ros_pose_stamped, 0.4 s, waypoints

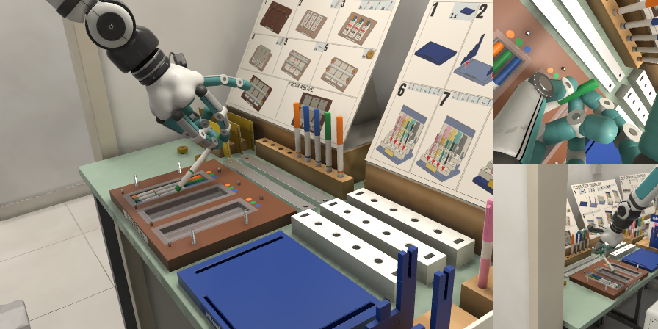R 544 -111 117, 54 -12 -83, -9 -99 9, 8, tips 0 -10 146, 110 -36 130, 8 11 146, -7 11 147, 20 7 93. Base. Camera 205 -822 392, 45 81 -39, 85 -52 -9
pose: {position: {x: 0.5442, y: -0.1110, z: 0.1168}, orientation: {x: 0.956, y: -0.029, z: 0.286, w: 0.055}}
gripper: {position: 0.0084}
thumb: {thumb_x: 0.0000, thumb_y: -0.0104, thumb_z: 0.1463}
index: {index_x: 0.1099, index_y: -0.0356, index_z: 0.1304}
middle: {middle_x: 0.0076, middle_y: 0.0109, middle_z: 0.1465}
ring: {ring_x: -0.0071, ring_y: 0.0107, ring_z: 0.1470}
little: {little_x: 0.0201, little_y: 0.0066, little_z: 0.0933}
base: {forward: 0.0000, left: 0.0000, turn_left: 0.000}

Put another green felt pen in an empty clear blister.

pose: {position: {x: 0.5126, y: -0.1224, z: 0.0647}, orientation: {x: 0.998, y: -0.001, z: 0.066, w: 0.009}}
gripper: {position: 0.0000}
thumb: {thumb_x: 0.0000, thumb_y: -0.0014, thumb_z: 0.1413}
index: {index_x: 0.1102, index_y: -0.0354, index_z: 0.1303}
middle: {middle_x: 0.0046, middle_y: 0.0031, middle_z: 0.1420}
ring: {ring_x: -0.0035, ring_y: 0.0019, ring_z: 0.1419}
little: {little_x: 0.0201, little_y: 0.0066, little_z: 0.0937}
base: {forward: 0.0001, left: -0.0002, turn_left: 0.000}
